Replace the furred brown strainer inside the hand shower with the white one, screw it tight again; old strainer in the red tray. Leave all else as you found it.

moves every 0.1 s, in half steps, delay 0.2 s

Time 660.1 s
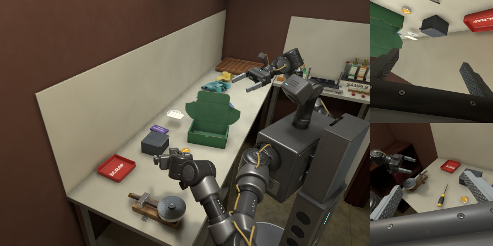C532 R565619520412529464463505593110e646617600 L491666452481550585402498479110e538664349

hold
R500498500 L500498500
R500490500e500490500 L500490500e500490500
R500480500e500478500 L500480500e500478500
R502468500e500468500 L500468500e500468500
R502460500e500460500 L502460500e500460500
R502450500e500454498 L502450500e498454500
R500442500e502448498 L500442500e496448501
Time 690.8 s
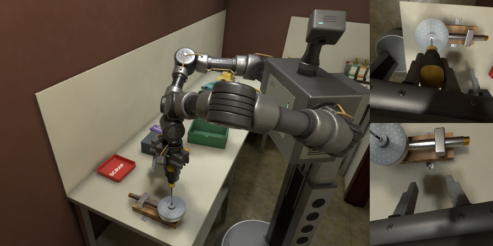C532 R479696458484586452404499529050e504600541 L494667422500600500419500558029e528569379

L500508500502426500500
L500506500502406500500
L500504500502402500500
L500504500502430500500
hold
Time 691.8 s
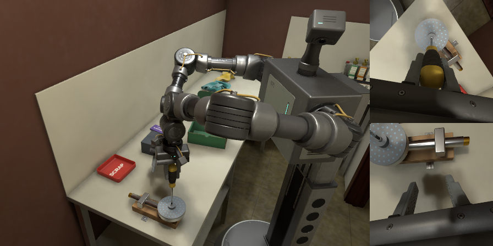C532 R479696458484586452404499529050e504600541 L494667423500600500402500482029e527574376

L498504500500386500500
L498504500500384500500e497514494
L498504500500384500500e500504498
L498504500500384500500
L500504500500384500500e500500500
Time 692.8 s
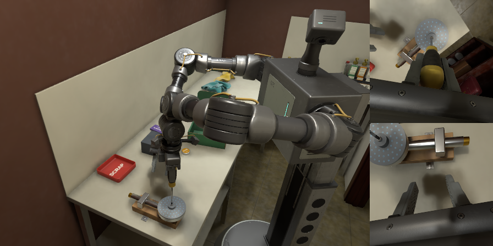C532 R479696458484586452404499529050e504600541 L493667423500600500525500403029e527577376

L500504498500384500500e500498502
L500504498500384500500
L500504498500384500500e500496502
L500504498500384500500
L502504498500384500500e500502498
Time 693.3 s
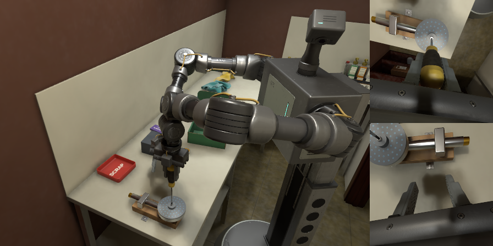C532 R479696458484586452404499529050e504600541 L493667422500600500595500468029e527577375

L502504500500382500500e500500502
L502504500500382500500
L502504500500384500500e500500500
L502504500500382500500e500500500
L502502500500390500500
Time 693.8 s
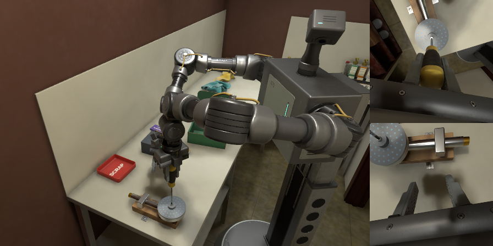C532 R479696458484586452404499529050e504600541 L493667422500600500580500561029e527577375

L500498500500428500500
L500494500500476500500
L500494498500538500500
L500496500500584500500e503480507
L500498500500612500500
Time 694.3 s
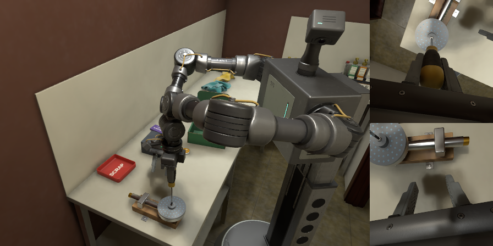C532 R479696458484586452404499529050e504600541 L493666422500600500521500598029e527577375

L498498500500616500500
L500500500500616500500
L498498500500616500500
L498498500500616500500
L500498502500616500500
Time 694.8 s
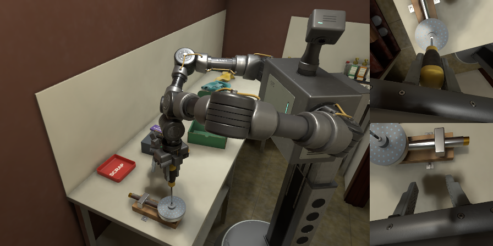C532 R479696458484586452404499529050e504600541 L493666422500600500588500548029e528573376

L500498502500618500500e507476513
L500500502500618500500
L500500500500616500500
L500498502500616500500
L500498500500616500500e503490506
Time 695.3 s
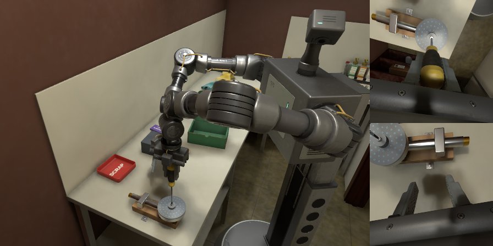C532 R479696458484586452404499529050e504600541 L493666422500600500588500453029e529568380

L500498502500618502500
L502500502500618500500e500500498
L502500502500618500500
L502500502500616500500e499506494
L500498500500616500500
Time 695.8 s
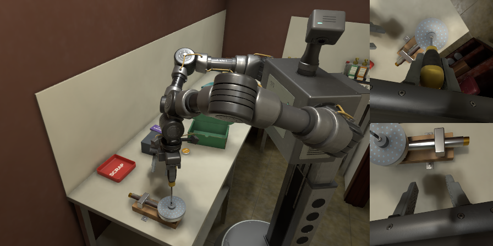C532 R479696458484586452404499529050e504600541 L493666423500600500508500400029e529566381

L502500500502616500500e500502498
L502498500500618500500e500498500
L502500502500616500500
L502500500500616500500e500502500
L502500500500616500500
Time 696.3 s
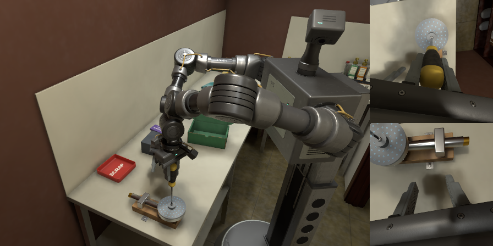C532 R479696458484586452404499529050e504600541 L493666423500600500421500439029e529566381

L502500498500610500500e499506494
L500502500500574500500
L500508500500526500500
L500508500500462500500
L500504500500414500500
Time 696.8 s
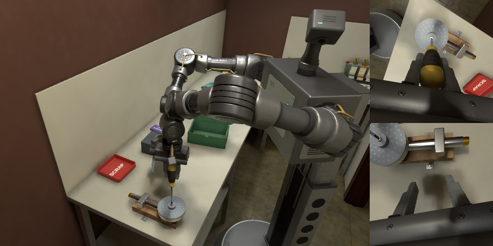C532 R479696458484586452404499529050e504600541 L494666423500600500403500523029e529566381

L500504500502388500500
L498504500502382500500
L498504500502380500500
L498504500500382500500
L500504500500380500500e496520491
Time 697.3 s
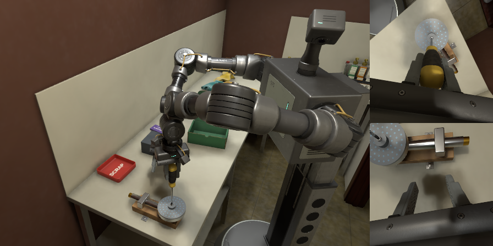C532 R479696458484586452404499529050e504600541 L493667423500600500408500461029e528571378

L498504500500380500500
L500504498500382500500e497516493
L500504498500380500500
L500504498500380502500e498514490
L500504498500380500500e500502498
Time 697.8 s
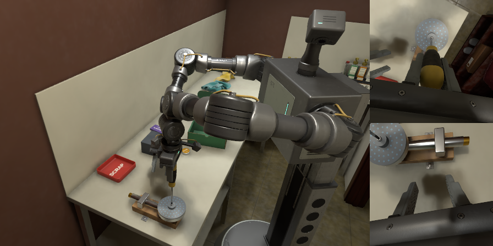C532 R479696458484586452404499529050e504600541 L493667423500600500482500402029e527575377

L500504498500382500500
L500504498500382500500e500500500
L500504498500380500500e500500500
L500504498500380500500
L500504498500380500500e500500500
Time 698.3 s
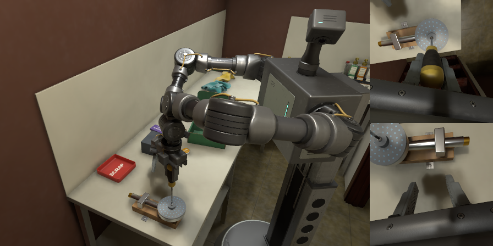C532 R479696458484586452404499529050e504600541 L493666422500600500573500431029e527577376

L500504498500382500500
L502504500500380500500e502496500
L502504500500380500500e500498502
L502504500500380500500
L502504500500380500500e500500500
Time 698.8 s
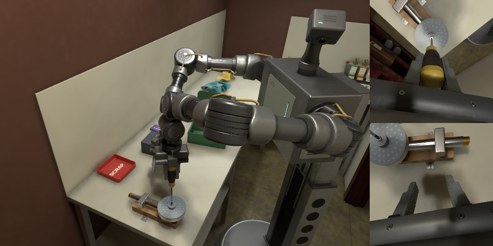C532 R479696458484586452404499529050e504600541 L493666422500600500597500524029e527577375

L502504500500382500500
L502504500500388500500e499506496
L500504500500424500500
hold
hold
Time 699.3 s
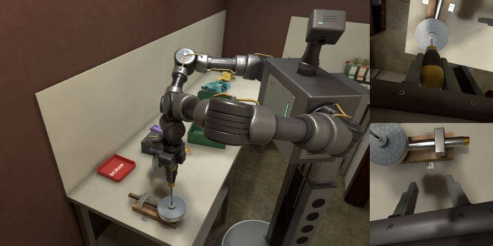C532 R479696458484586452404499529050e504600541 L494666422500600499534501594029e527577375

L500504500500498500500
hold
L500500500
L500496498
L500494498500522500500
L500494498500564500500
L502496500500600500500e505478507
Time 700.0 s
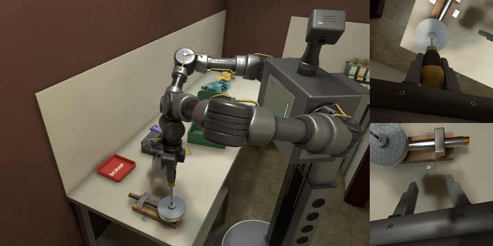C532 R479696458484586452404499529050e504600541 L493666422500600500520500598029e527577375

L500498502500616500500
L498498502500616500500
L498500500500616500500e504476511
L498498498500618500500
L500500500500616500500
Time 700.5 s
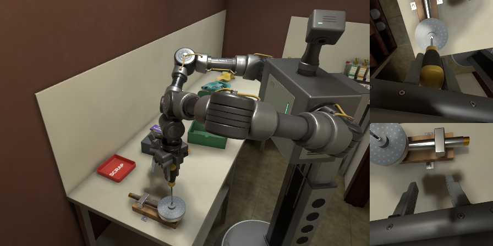C532 R479696458484586452404499529050e504600541 L493666422500600500582500557029e528573377

L500498502500618500500e507478513
L500500502500616500500
L500498502500618502500
L500498502500616500500
L500498500500618500500e503492504
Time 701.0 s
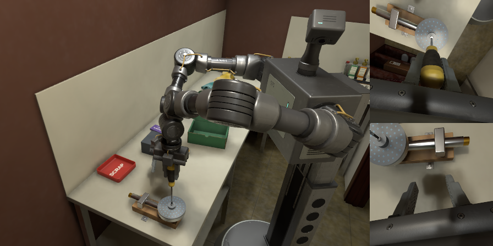C532 R479696458484586452404499529050e504600541 L493666422500600499592500462029e529568380

L500500500500618500500
L500500502502616500500e499502496
L502500502500616500500
L502500502500616500500e499504496
L502498502500618500500
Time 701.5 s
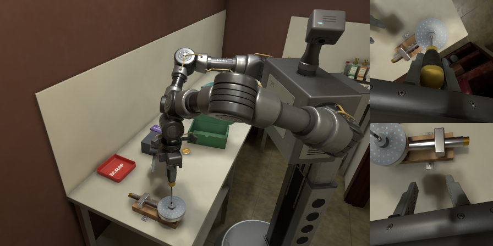C532 R479696458484586452404499529050e504600541 L493666423500600500518500402029e530565381

L502498500500618500500e499504496
L500498500500618500500
L502500500500618500500e499506494
L502500500500618500500
L502500500500618500500e500502498
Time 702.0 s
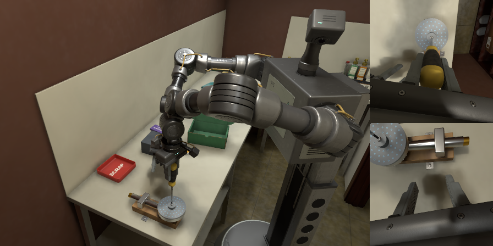C532 R479696458484586452404499529050e504600541 L493666423500600500428500431029e529565381

L502498500500616500500e500500498
L502502500500594500500
L502506500500552500500
L500508500500492500500
L500504502500436500500
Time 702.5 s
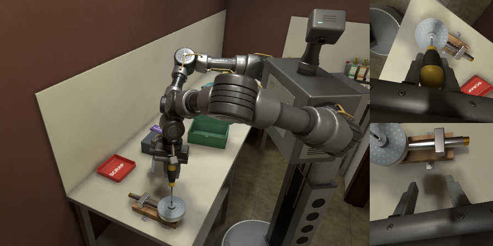C532 R479696458484586452404499529050e504600541 L494666423500600500402500519029e529566381

L498504500500398500500
L498504500502384500500
L498504500502380500500
L500504500502380500500
L500504500500380500500e496522489
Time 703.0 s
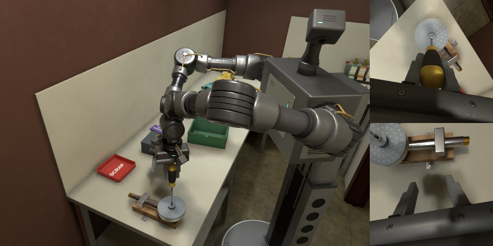C532 R479696458484586452404499529050e504600541 L493666423500600500404500471029e528569379

L498504500500382500500
L498504500500382500500e497514494
L500504498500380500500
L500504498502380502500
L500504498500382502500e498520488
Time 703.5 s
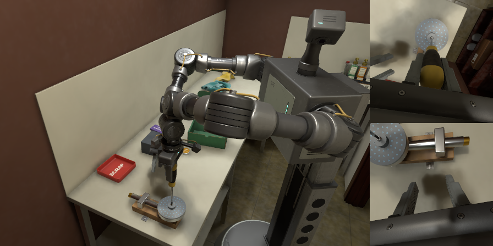C532 R479696458484586452404499529050e504600541 L493666423500600499472500404029e527574377

L500504498500380500500e500504498
L500504498500380500500e500500500
L500504498500380500500e500498500
L500504498500380500500e500498500
L500504498500380500500
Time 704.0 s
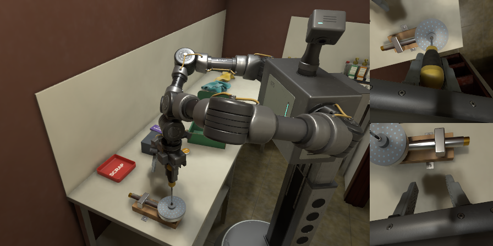C532 R479696458484586452404499529050e504600541 L493666422500600500566500425029e527576376

L500504498500380500500e500502500
L500504498500380500500e500500500
L502504500500380500500
L502504500500380500500e500500500
L502504500500382500500
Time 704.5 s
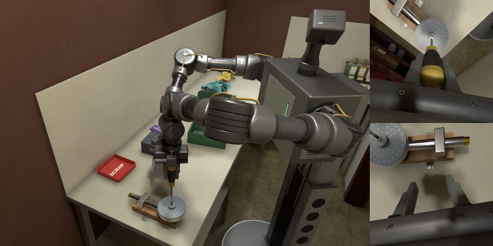C532 R479696458484586452404499529050e504600541 L493666422500600500599500514029e527576376

L502504500500382500500e502498498
L502504500500382500500e500500500
L500500500500404500500
L500496500500446500500
L500494498500506500500
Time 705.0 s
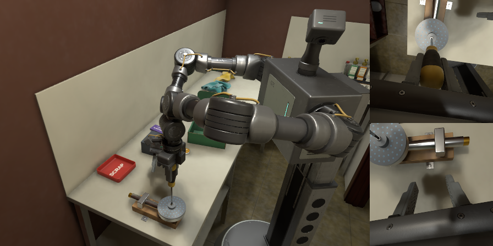C532 R479696458484586452404499529050e504600541 L493666422500600500542500591029e527576375

L500494498500564500500e505482503
L500496500500600500500
L500498500500614500500
L500500500500618500500
L498498500500618500500
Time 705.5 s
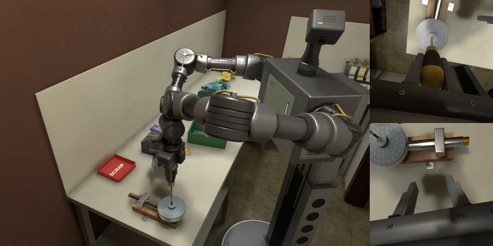C532 R479696458484586452404499529050e504600541 L493665422500600500554500584029e527574376

L498500500500616500500
L498498500500614500500
L500498502500618500500e507476513
L500498502500618500500
L500500502500618500500
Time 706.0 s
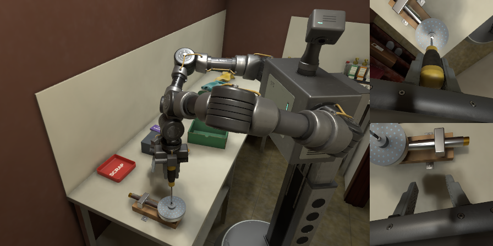C532 R479696458484586452404499529050e504600541 L493666422500600500600500501029e528570378

L500500502500614500500
L500500500500616500500e503492504
L500498502500618500500
L502498502500618500500e500500498
L502498502500618500500
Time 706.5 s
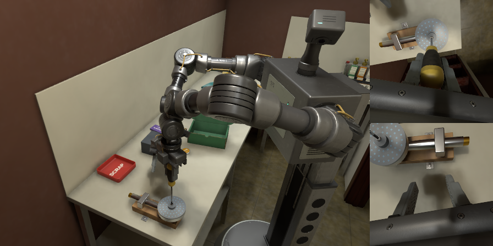C532 R479696458484586452404499529050e504600541 L493666422500600500556500417029e529566381

L502500502502616500500e499504494
L500500500500618500500
L502500500500618500500e502500498
L502498500500618500500e502500498
L502500502502616500500
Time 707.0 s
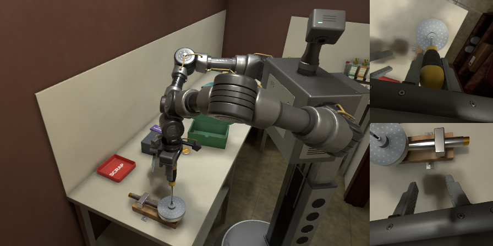C532 R479696458484586452404499529050e504600541 L493666423500600500460500408029e529566381

L502498500500616500500e500500498
L502500500500618500500
L502500500500618500500e499504496
L500502500500594500500
L502506500500550500500
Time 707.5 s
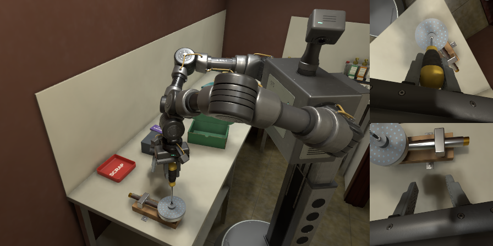C532 R479696458484586452404499529050e504600541 L494665423500600500401500483029e530565381

L500506500500516500500
L500506500
L500504500
hold
hold
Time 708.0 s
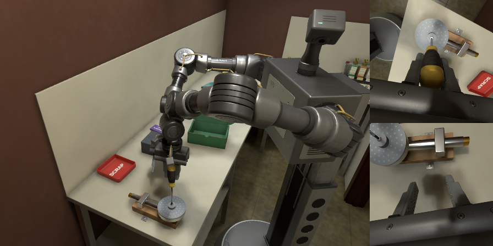C532 R479696458484586452404499529050e504600541 L494666423500600500403500526029e529566381

L500504500500456500500
L500504500500412500500
L500504500500384500500
L498504500502380500500
L498504500502380500500
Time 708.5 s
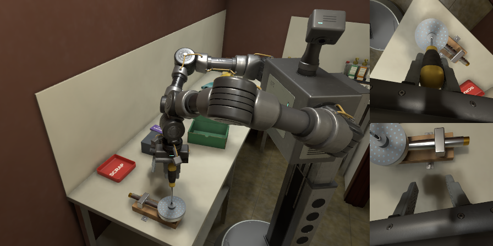C532 R479696458484586452404499529050e504600541 L494666423500600500400500491029e529567380

L498504500502382500500
L500504500500380500500
L500504500500380500500
L500504498502380500500e496522489
L500504498502380500500
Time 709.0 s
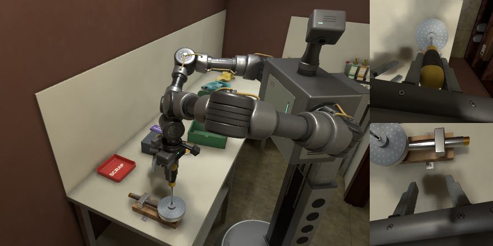C532 R479696458484586452404499529050e504600541 L493666423500600499454500411029e527574377

L500504498500380500500e499504496
L500504500500380500500
L500504500500382500500e500502498
L500504498500380500500e502496500
L500504498500380500500
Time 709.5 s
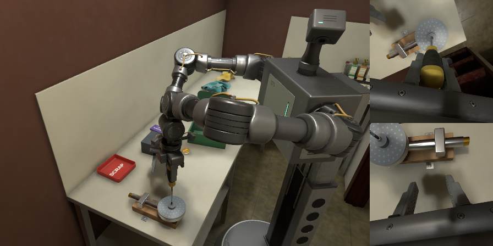C532 R479696458484586452404499529050e504600541 L493666422500600500550500413029e527576376

L500504498500380500500e502496500
L500504498500380500500
L500504498500382500500e499506496
L502504500500382500500e500500500
L502504498500380500500
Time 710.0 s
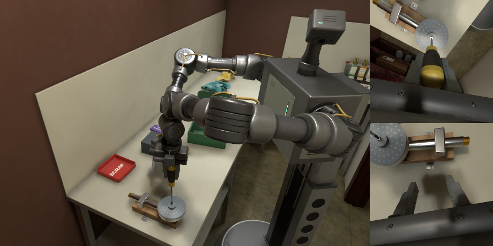C532 R479696458484586452404499529050e504600541 L493666422500600500600500495029e527576376

L502504500500380500500e500500500
L502504500500380500500e500500500
L502504500500382500500
L502502500500390500500
L500498500502426500500
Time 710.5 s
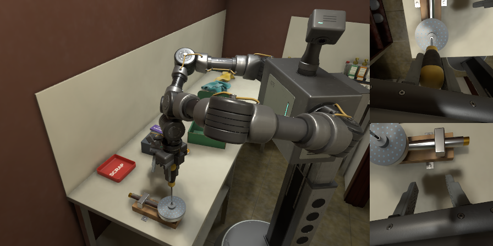C532 R479696458484586452404499529050e504600541 L493666422500600500558500581029e527576376

L500494498502474500500
L500494498500536500500
L500494500500584500500
L500498502500610500500
L498500500500614500500
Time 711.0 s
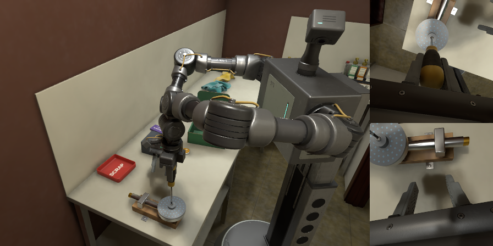C532 R479696458484586452404499529050e504600541 L493665422500600500537500593029e527578374

L498500500500616500500e504478509
L500498500500616500500
L500498500500618500500
L500498502500616502500e506476511
L498498502500618502500
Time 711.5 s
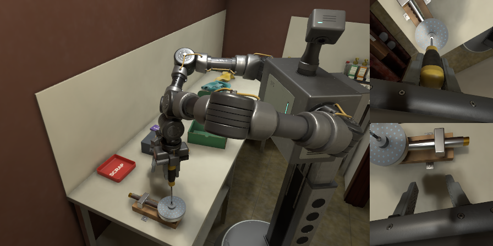C532 R479696458484586452404499529050e504600541 L493665422500600500598500521029e528573376

L500500502500618500500
L500500500500616500500
L500500500500616500500e507476515
L500498502500616500500
L502498502500618500500e504488509
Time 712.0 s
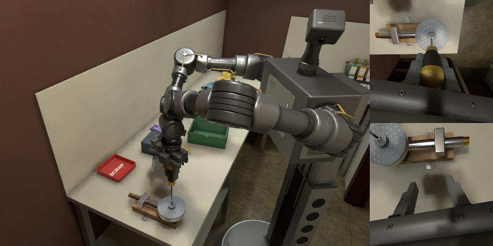C532 R479696458484586452404499529050e504600541 L493665422500600500571500429029e529569379

L502498502500618502500
L502500502500618500500e500500498
L500500500500616500500
L500500500500618500500e497506496
L502498502500616500500
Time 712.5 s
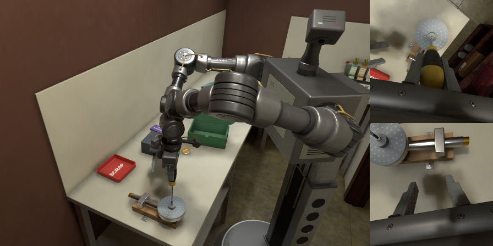C532 R479696458484586452404499529050e504600541 L493665423500600500479500402029e530565381

L502498502500616500500e500502498
L502498500500616500500e500502498
L502500500500618500500
L502500498500618500500e502496502
L502500498500610500500e499506496
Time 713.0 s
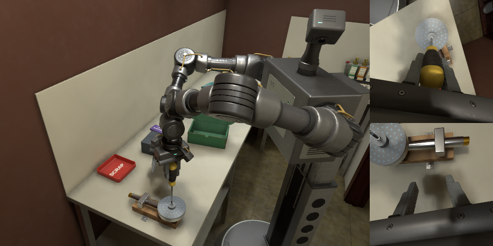C532 R479696458484586452404499529050e504600541 L493665423500600500407500464029e530565381

L502504500500572500500
L500508500500524500500
L500506500500462500500
L500504500500416500500
L500504500502388500500
